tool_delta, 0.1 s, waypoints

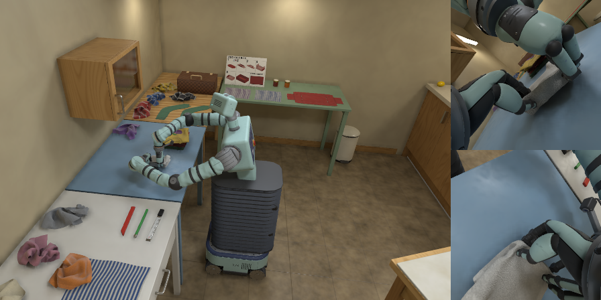R -348 1196 1684, 6 88 47, -10 47 -88, 4, tips 13 31 103, 19 47 105, 4 49 106. L -432 1194 1699, 8 86 50, -13 50 -85, 3, tips 13 -27 104, 18 -44 106, 3 -42 106. Base. Camera 1227, 3 54 84, 100 -5 0

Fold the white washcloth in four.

R500501499498500500496t505533481i497476487m500486492 L500502499500500500497t505461479i495529483m502516490 B500500500
